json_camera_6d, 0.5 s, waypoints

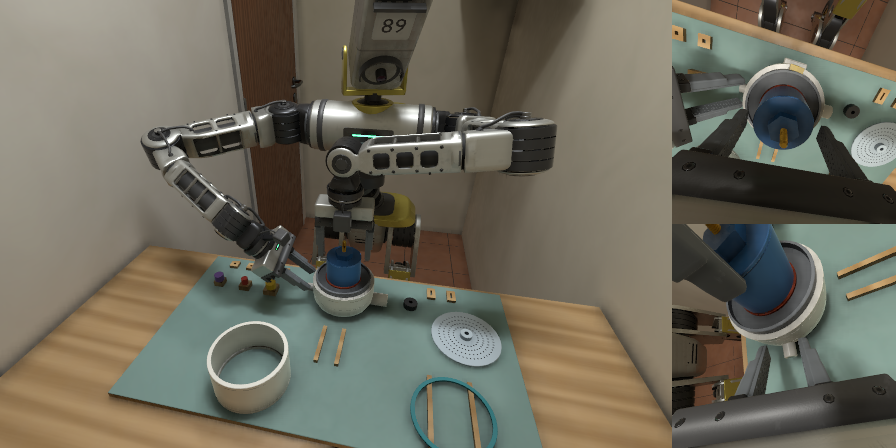R -67 120 783, 69 59 42, -21 71 -67, 36. L 17 58 726, 0 85 53, 99 8 -13, 86. Base. Camera 583, 1 -85 -53
{"right": {"position": [-0.067, 0.120, 0.783], "rotation": [0.697, -0.370, -0.615, -0.210, 0.715, -0.667], "gripper": 0.036}, "left": {"position": [0.017, 0.058, 0.726], "rotation": [0.158, -0.528, 0.834, 0.987, 0.083, -0.134], "gripper": 0.086}, "base": [0.000, 0.000, 0.000]}

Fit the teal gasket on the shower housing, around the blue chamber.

{"right": {"position": [-0.103, 0.111, 0.697], "rotation": [0.744, -0.146, -0.652, -0.410, 0.671, -0.618], "gripper": 0.036}, "left": {"position": [0.043, 0.023, 0.672], "rotation": [-0.055, -0.594, 0.803, 0.997, 0.006, 0.073], "gripper": 0.036}, "base": [0.000, 0.000, 0.000]}
